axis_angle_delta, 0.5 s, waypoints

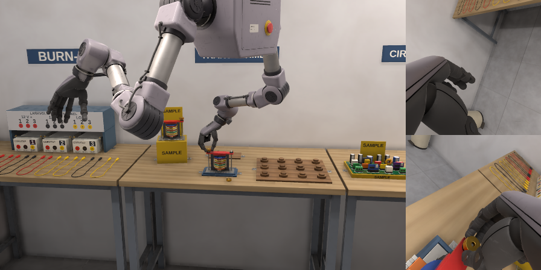R 393 -364 117, -2 -1 -100, 74 67 -2, 16, tips 14 32 124, 22 63 125, 5 64 125, -11 40 62, -27 38 57. L 361 395 415, -16 28 -95, -99 -2 16, 96, tips 15 12 123, 26 -105 124, 5 -106 125, -16 -106 122, -40 -102 103. Base. Camera -731 1126 686, 59 -76 -26, -79 -61 -2

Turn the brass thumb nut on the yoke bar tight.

right position: 0.2 0.1 0.1; rotation: 0.00 -0.02 -1.00 58.0; gripper: 0.1; thumb: 0.3 1.6 -0.5; index: -0.1 -0.8 -0.3; middle: 0.0 -0.9 -0.3; ring: 0.0 0.1 -0.5; little: 0.0 0.0 -0.3
left position: 0.0 0.0 0.0; rotation: 0.87 -0.47 -0.16 0.1
base: 0.0 0.0 0.0
